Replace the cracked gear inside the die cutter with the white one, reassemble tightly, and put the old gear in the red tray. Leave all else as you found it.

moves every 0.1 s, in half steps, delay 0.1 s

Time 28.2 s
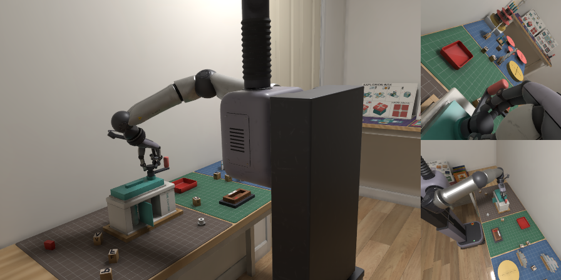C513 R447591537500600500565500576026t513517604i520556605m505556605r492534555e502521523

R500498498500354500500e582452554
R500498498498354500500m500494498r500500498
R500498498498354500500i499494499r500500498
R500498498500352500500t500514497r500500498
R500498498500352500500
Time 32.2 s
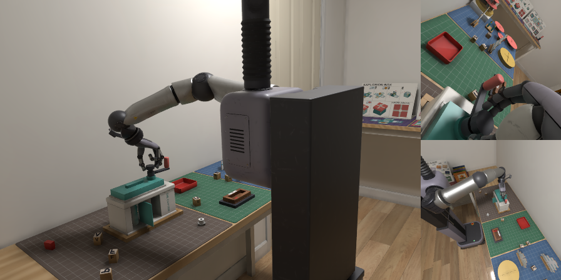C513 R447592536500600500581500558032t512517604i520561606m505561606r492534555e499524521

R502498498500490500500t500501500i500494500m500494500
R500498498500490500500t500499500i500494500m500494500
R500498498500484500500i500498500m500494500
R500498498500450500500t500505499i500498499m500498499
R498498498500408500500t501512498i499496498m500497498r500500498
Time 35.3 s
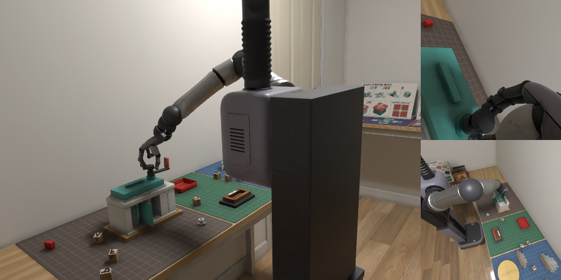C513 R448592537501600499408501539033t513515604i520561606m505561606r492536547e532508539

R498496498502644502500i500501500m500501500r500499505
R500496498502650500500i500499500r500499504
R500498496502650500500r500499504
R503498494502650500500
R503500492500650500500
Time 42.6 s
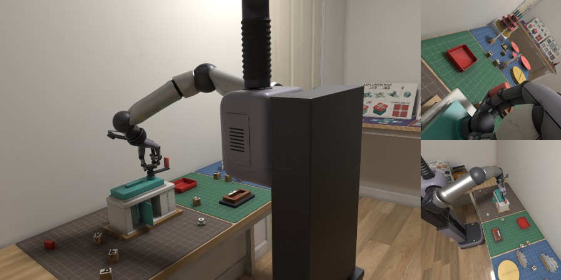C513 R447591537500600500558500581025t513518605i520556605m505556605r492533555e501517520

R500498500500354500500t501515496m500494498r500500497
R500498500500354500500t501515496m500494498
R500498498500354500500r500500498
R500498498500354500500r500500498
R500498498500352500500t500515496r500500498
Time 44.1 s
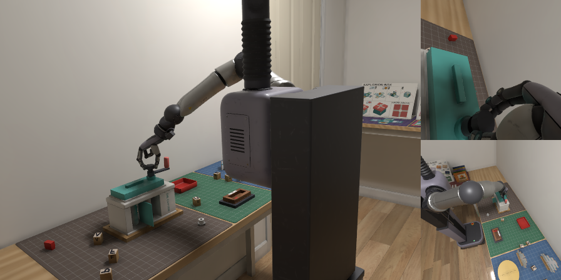C513 R447591536499600499400500506023t512520604i520556605m505556605r492535548e534509541

hold
R500498500500502498500t500508498i499495499m500496498r500501500
R500498500500510498500t500501500i500499500m500499500r501500500
R500498498500530498500t500499500i500501500m500501500r500499500e481472478
R502498498500550498500t500498500i500503500m500503500r500499500e473466471
R502498498500566500500t500497500i500504500m500504500
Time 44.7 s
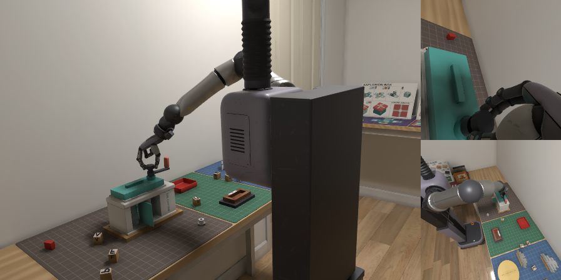C513 R447591537500600499401500511026t512519605i520557606m505557606r492535548e533508540

R500498498502582500500t500495500i500506500m500506500r500500501
R500498500502604502500t500497500i499506500r500499504
R498498498502626502500i499504500r500499505
R498498500502640502500i500501500r500499505
R498498498502648502500r500500504
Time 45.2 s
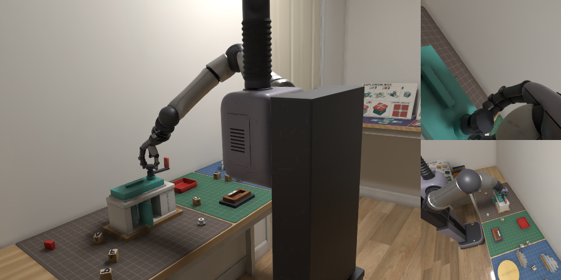C513 R447591537501600499423501563037t512515604i520565606m505564606r491534551e526503534

R500498496502650500500r500500503
R503498494500650500500
R503500492500650498500
R503500492500650500500
R503500492500650500500
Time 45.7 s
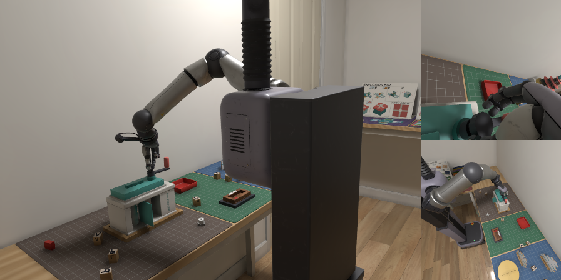C513 R447591537499600500512500599037t512514604i520564606m505564606r491534555e509508523

R503500492500636500500
R503498492498596498500
hold
hold
hold
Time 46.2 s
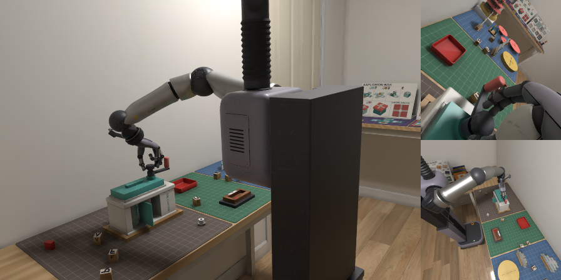C513 R447591537500600500580500560037t512515604i520564606m505564606r491534555e499520518

R500500498
hold
hold
R500498498502498500500t500505500i500494500m500494500
R500498498502494500500
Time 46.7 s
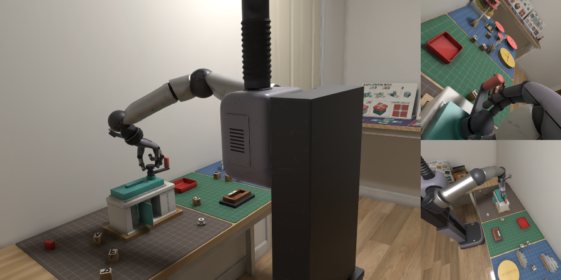C513 R447591536500600500581500558037t512515604i520564606m505564606r491534555e498521518

R500498498502492500500t500505500i500494500m500494500
R502498498502490500500t500504500i500494500m500494500
R502498498500490500500t500499500i500494500m500494500
R502498498500484502500m500499500
R500498500500450502500t500506499i499497499m500498499
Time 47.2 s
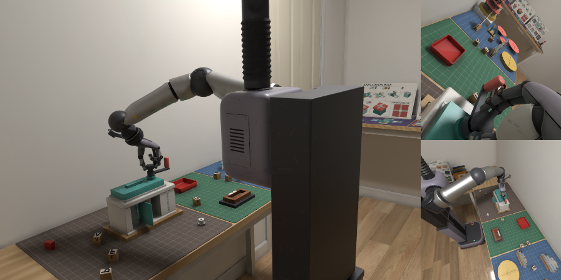C513 R447591536500600501578499562025t512518605i521556606m505556606r491534555e499520518

R500498500500410500500t501514497i499496498m500496497r500500498
R500498500500376500500t501518496i499494498m500494497
R500498500500360500500t501516496r500500497
R500498500500356500500t501516496i499493498m500494498
R500498500500354500500r500500498
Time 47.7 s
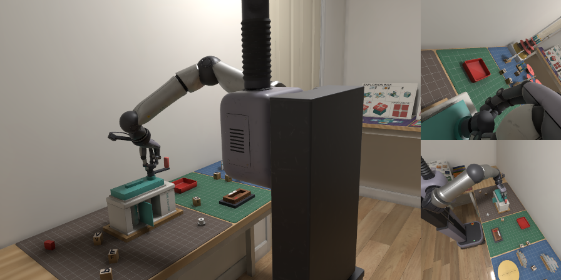C513 R447591537499600500533500595023t512519604i520555605m506555605r491534553e506511522

R500498498500354500500t501515496r500500498
R500498498500354500500
R500498498500352500500r500500498
R500498498500356500500
R500498498500374500500r500501498
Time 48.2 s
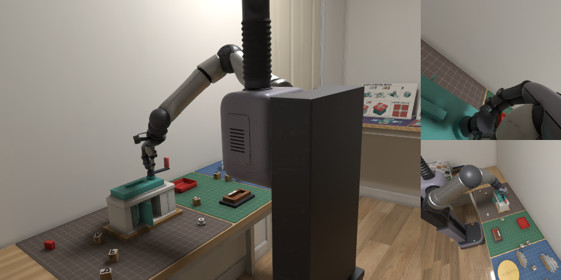C513 R447591537500600499439500579023t513520604i520555605m506555605r491534550e522504532

R502498498500396500500e536496516
R500498498500414502500
R500498498500428502500m499492498r500501499
R500498500500450504500
R500498500500472502500
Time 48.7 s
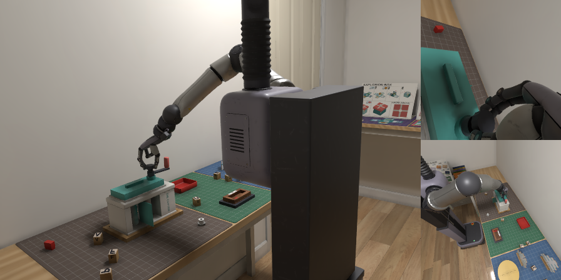C513 R447591536501600499402501519023t513520604i520556605m505556605r491535548e531505537

hold
hold
hold
hold
R500498498500502500500t499510498i499494499m500495498r500501499
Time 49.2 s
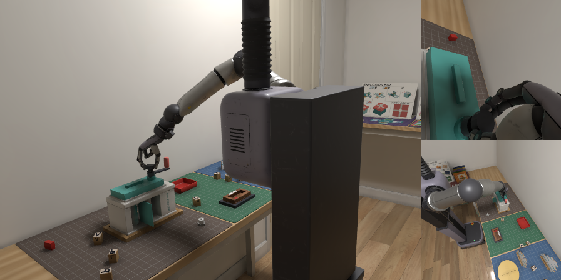C513 R447591536500600499400500506023t513520604i520556605m505556606r491535548e533508540

R500498498500508500500t500503500i500498500m500499500r500500499
R500498498500528500500t500499500i500501500m500501500r500499500e481470476
R502498498500550498500t500498500i500502500m500502500r500499501
R502498498500566500500t500497500i500504500m500503500r500500501e470466466
R500498498502578500500t500496500i500505500m500505500
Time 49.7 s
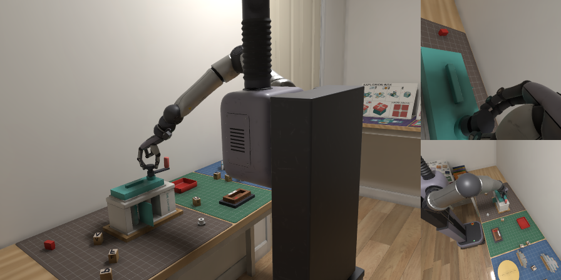C513 R447591537500600499402501522027t513518604i521558606m505558606r491535548e531505537

R500498500502600502500i499507499m500507499r500499504
R500498500502622502500i499504499r500499505
R498498500502640502500m500503500r500499505
R498496498502648502500r500500504
R500498496502650500500m500499500
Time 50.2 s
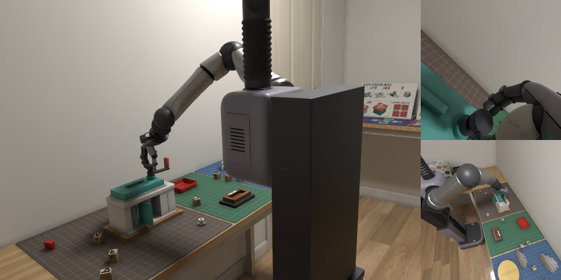C513 R447591537500600499443500582037t513515604i520564605m505565605r491534553e522502531

R503498494500650500500r500500502
R503500492500650500500
R503500492500650500500
R501500492500650500500
R501500492500640498500
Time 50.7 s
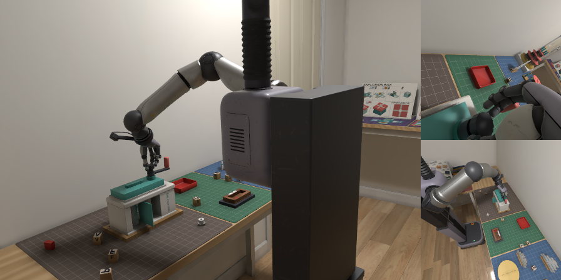C513 R447591537499600501540500592037t513514604i520564605m505564605r491534555e506509521

R501498492498600498500
hold
R503498494500522500500
hold
hold
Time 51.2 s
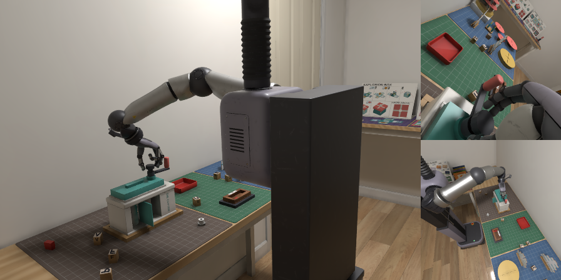C513 R447591536500600500581500558037t513514604i520564605m505564605r491534555e498520517

hold
R500500500500496500500t500505500i500496500m500495500
R502498500498494500500
R502498500498492500500t500505500m500495500
R502498500500490500500t500504500i500497500m500495500
R502498500500490500500t500499500i500497500m500495500
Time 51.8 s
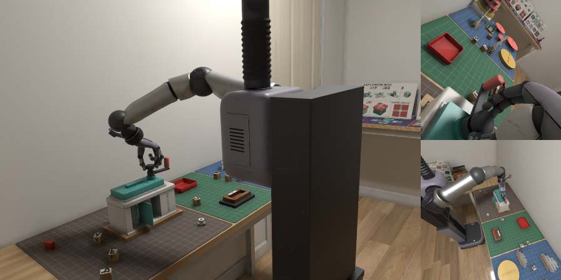C513 R447591536500600500580500560030t513518605i520561605m505559605r491534555e498520517

R502498498500484500500i500496501m500495500
R500498500500450500500m500497500
R500498500500408500500i500496500m500501500
R500498500500376500500i500494500
R500498498500360500500i500494500
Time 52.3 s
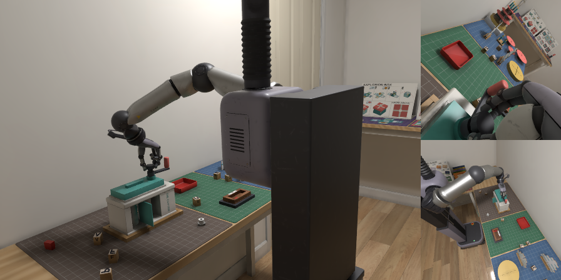C513 R447591537500600500570500571027t513517605i520557606m505555606r491534555e501515518

R500498496500356500500i500496500
R500498496500354500500t500508499i500498499m500497499e580444540
R501498494500354500500t500514498i499496498m500494498r500500498
R503498494500352500500t500517496i499494497m500492497
R502498496500352500500i499492497m500494498r500500497
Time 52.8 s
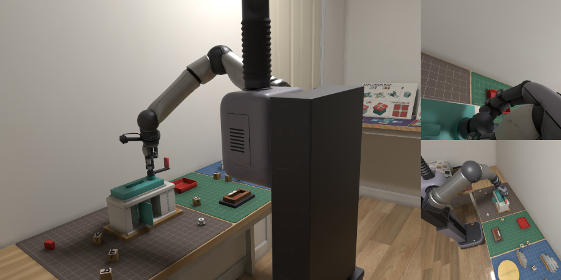C513 R447591537500600500474500597024t514517605i520554606m505555605r491534555e514503525

R502498498500356500500i499490497m500493498
R502498498500376500500t499514497r500500498
R502498498500398500500r500500498
R502498498500416502500
R502498498500428502500m500491497r500500498e537542543
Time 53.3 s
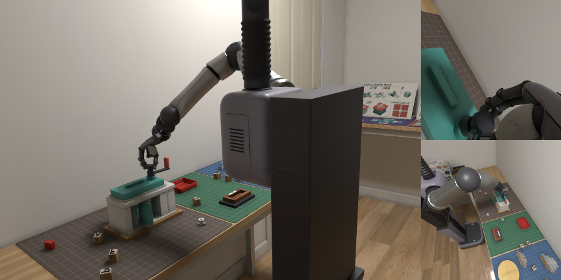C513 R447591536501600500408501539023t514520604i521555606m505555605r491534551e528502534

R502498500500450502500
Rr500501498
R502498502500488500500
R502498500
Rr500501498
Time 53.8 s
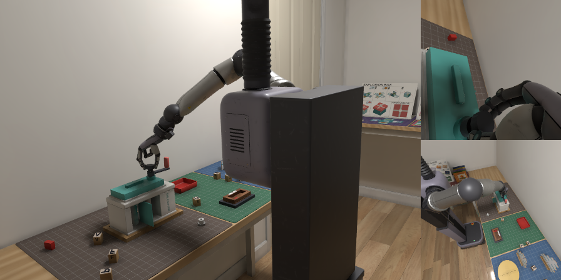C513 R447591536500600500400500506023t514519605i521555606m505555605r491535549e533508540

hold
hold
R504498500498506500500t500510498i498492498m500494498
R502498500498512500500t500504499i499497499m500498499
R504500500498532498500t500499500i500501500m500501500r500500501e475464471
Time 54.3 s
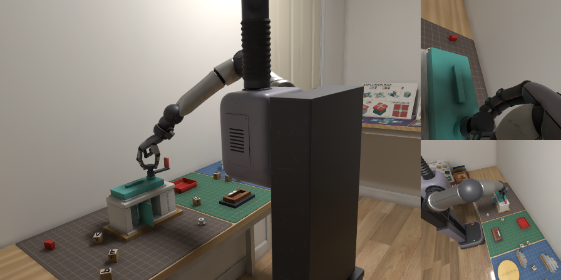C513 R447591536499600500400499505023t514519605i520555606m505555605r491536547e534508540

R504500500500552498500t500498500i500502500m500502500e467456460
R502500500500568498500t500496500i500503500m500503500
R502498500500580500500t500495500i500503500m500503500
R500498502500600500500i500508499m500507499r500499503
R500498502502622502500t500498500i499508499r500498505
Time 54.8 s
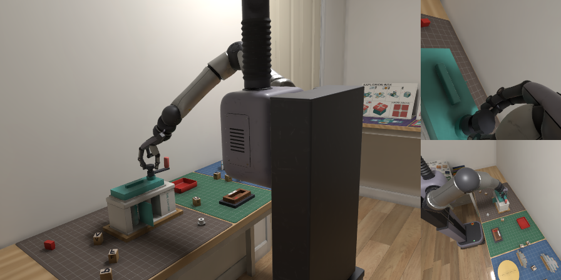C513 R447591536501600499409501542032t513515605i521560606m506560606r491536548e529502534

R498498500502640502500i499505500m500503500r500498506
R498496498502648502500t499501500i499500500
R500498496502650500500i500498500r500500503
R502498496502650500500
R503500494500650498500
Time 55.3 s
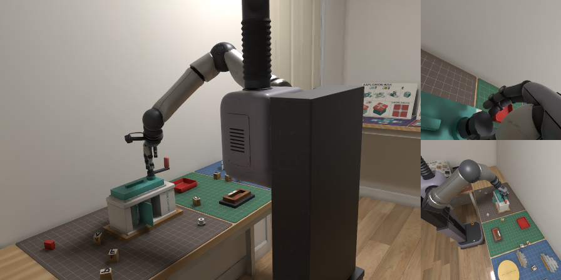C513 R447591537499600500479500598037t512514605i520564605m506564606r491534555e515502525

R503500492500650498500
R501500492498650500500
R501500490500640500500t501501500
R501498492500600500500
R503498492500556498500
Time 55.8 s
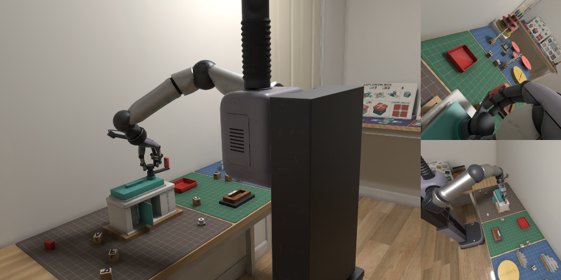C513 R447591537499600500571500570037t512515605i520564605m506564606r491534555e501515518

hold
hold
hold
hold
R498498500500496500500t500505500i500495500m500494500
R498498500500494502500
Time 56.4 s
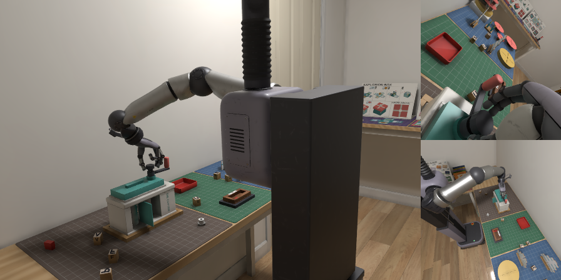C513 R448591536500600500581500558037t513515605i520564605m506564606r491534555e498520516

R498498500500492502500t500505500i500495500m500494500
R500498498500492500500t500502500i500495500m500494500
R502498498500490500500t500499500i500495500m500494500
R502500498500484500500i500495500m500499500
R500500500500448500500t500504499i500499500m500498499
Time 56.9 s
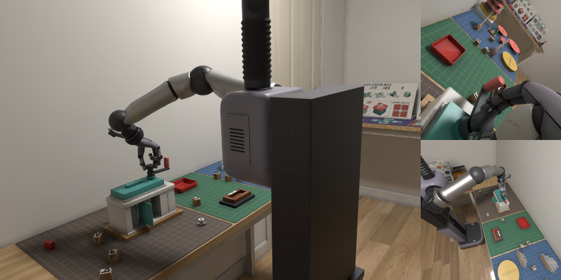C513 R447591536500600500578500563026t513517605i520557605m506556606r491534555e498519516

R500500500500410500500t500511498i499498499m500496498r500500499
R498498500500376500500t501516496i499496498m499493497r500500497
R500498500500362500500t501517496i499494498m499492497e563424528
R500496500500356500500t501516496
R500498500500354500500r500500498
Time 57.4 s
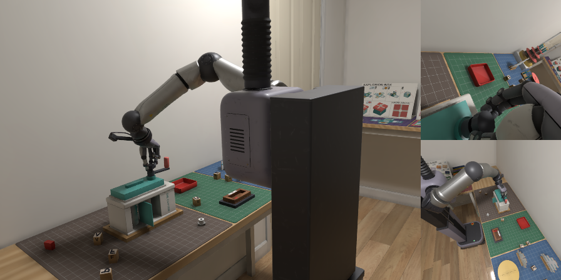C513 R447591537500600500523500597023t513519604i520556605m505555605r491534553e505509520

R500498498500352500500r500500498
R500498498500352500500m501494498r500500498
R502498498500354500500
R502498498500358500500t499515496r500501498
R502498498500376500500
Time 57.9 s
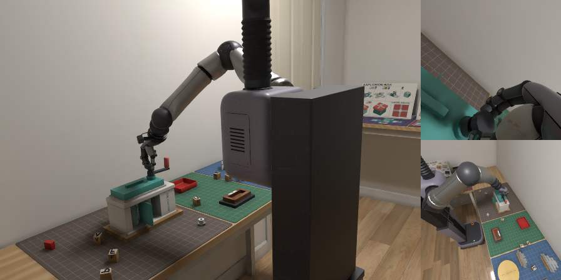C513 R447591537501600499431501573023t514520604i520556605m506555605r491534550e521501529

R502498498500396500500
R500498500500414502500m499492497r500501498
R498498500500426502500
R500498502500450502500
R500498502500472502500t500511498i499494499m500493498r500501499
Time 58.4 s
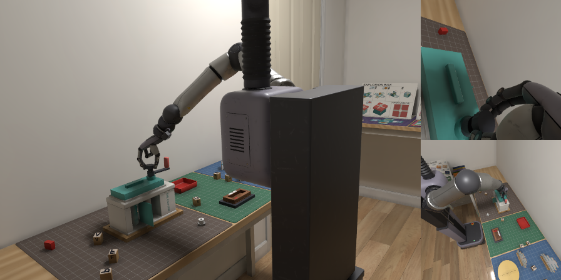C513 R447591536501600500402501519023t513520604i520556605m505556605r491536548e530503535

Rt500509498i500496499m500494498
Rt499511498i499495499m500493498
R500498500t499513497i499494499
Rt499515496i499494498m500492497
Rt499511498i500495499m500494498
R500498500500502500500t500504499i500498499m500498499
R500498500500508500500t500499500i500501500m500501500
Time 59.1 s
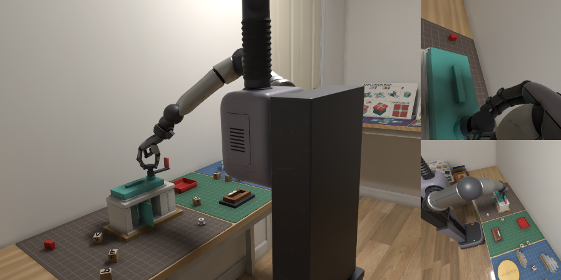C513 R447591536500600500400500506023t513520604i520556605m505556605r491537547e533507539

R500498498500526500500t500498500i500502500m500502500e464452451
R500498498500544498500t500497500i500504500m500503500e448434427
R502498498500558498500t500496500i500505500m500504500e455448438
R500498498500564500500t499496500i500505500m500506500r500499504e476478469
R502498500502584500500t499498500r500497505
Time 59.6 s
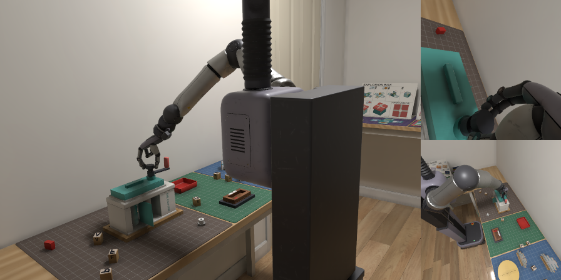C513 R447591536501600499403501524031t514516605i520560605m505559606r491537547e527499531

R500498502502608502500r500498506
R500498500502630502500r500499505
R498496498502644502500r500500504
R500496496502648500500
R501498494502650500500
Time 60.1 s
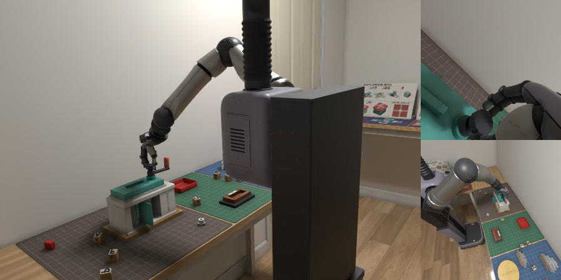C513 R447591537500600499443501582037t513514605i520564605m505564606r491534554e519499525

R503500494500650500500
R503500492500650500500
R503500492500650500500
R501500492498650500500
R501500492498622498500
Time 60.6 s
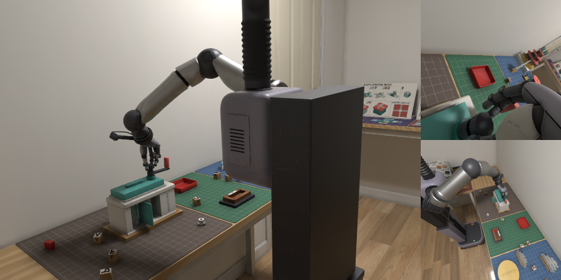C513 R447591537499600500540500592037t513514605i520564605m505564606r491534555e503508516

R503500492498576498500
R503498494500536498500
hold
R502498498
hold
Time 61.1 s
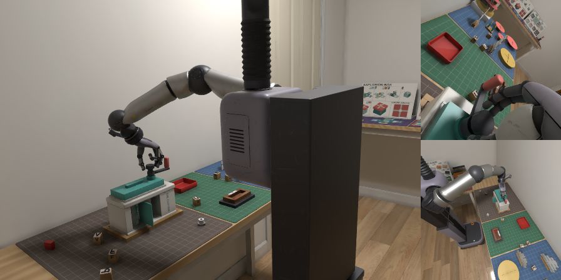C513 R447591536500600500581500558037t513514605i520564605m505564606r491534555e497518514

Rt500501500i500499500m500498500
R500498498500498500500t500505500i500495500m500494500
R502498498500494500500
R502498498500492500500t500505500i500495500m500494500
R502498498500490500500t500505500i500495500m500494500
R500498498500490500500t500499500i500495500m500494500
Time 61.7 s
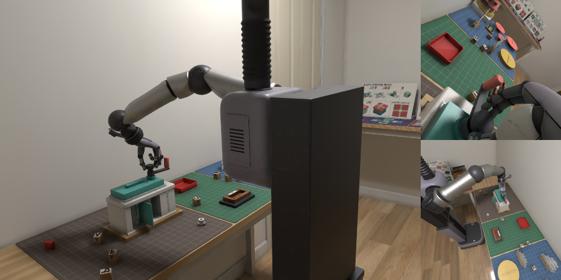C513 R447591536500600500580500560028t513518605i520559605m505558606r491534555e497518514

R500500498500490500500i500495500m500499499
R500500500500464500500t500505499i499499500m500498499
R500498500500426500500t500513498i499498499m500496498r500500498
R500498500500388500500t501518496i499495498m500493497
R500496500500366500500i499494498r500500498e558418519
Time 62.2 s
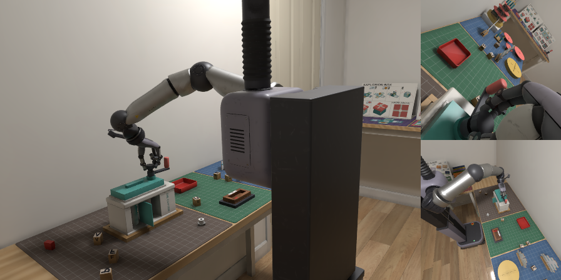C513 R447591537500600500569500573025t513518605i520556606m505555605r491534555e499515515

R502496500500356500500i499493498m500492497r500500498
R500496500500354500500r500500498
R500496500500354500500r500500498
R500496498500354500500t500516496r500500498
R500494498500352500500
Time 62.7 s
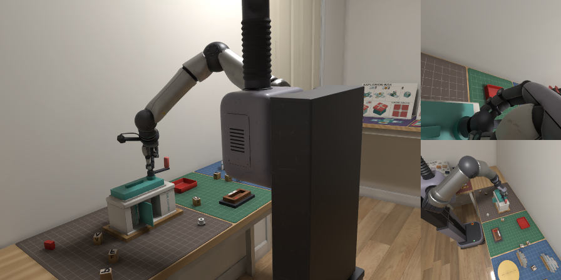C513 R447591537500600500482500598023t513519605i520555605m505555605r491534552e511501521

R500494498500352500500r500500498
R500494498500368502500
R502496498500392502500r500501498e538492519
R502494498500414502500e526500515
R500494498500426502500e537530543
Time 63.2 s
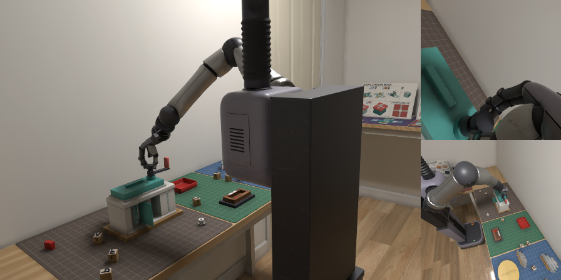C513 R447591537501600499410501544023t514520605i520556605m505555605r491534549e526499530

R500494498500438502500r500501499
R500494500500458502500
Re532542538
hold
hold
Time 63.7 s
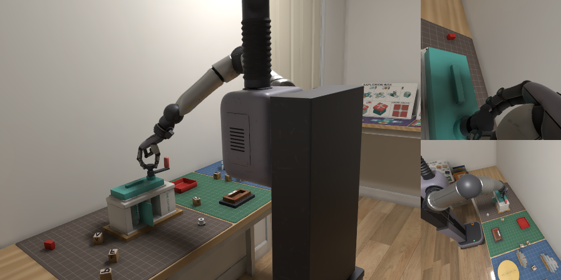C513 R447591537500600499400500507023t514520605i520556605m505556605r491536548e532506538

hold
hold
R500498498
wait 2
Rt498515496r500500499
R500498498
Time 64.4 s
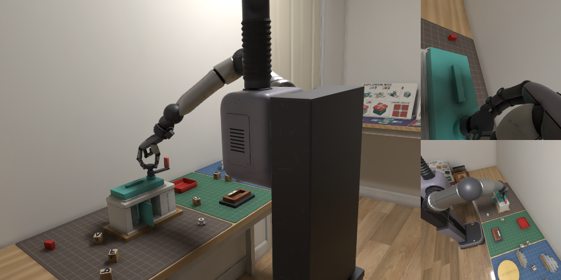C513 R447591537500600500400500506023t514520605i520556605m505556605r491536547e533507539

hold
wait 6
Rt499514496
R500496498500502500500t499507499i500497500m500496499
R500496498500508500500t500499500i500501500m500501500
R500496498500524500500t500499500i500502500m500502500e464448451
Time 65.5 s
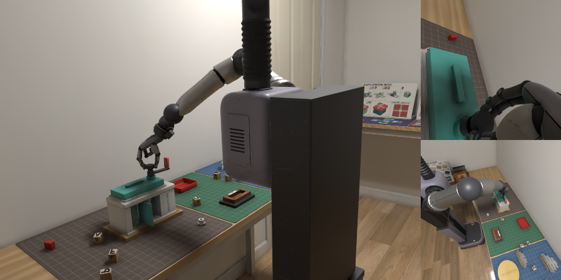C513 R447591537500600500400500507024t513520605i520557606m505556606r491536547e533507539

R502496498500542500500t500498500i500503500m500503500e445428423
R502498498500556500500t500497500i500504500m500504500e452440432
R502498498500564500500t500495500i500506500m500507500r500499502e472472462
R502498500500580500500t500496500i500504500r500498505
R500498502500604500500t500498500r500498506
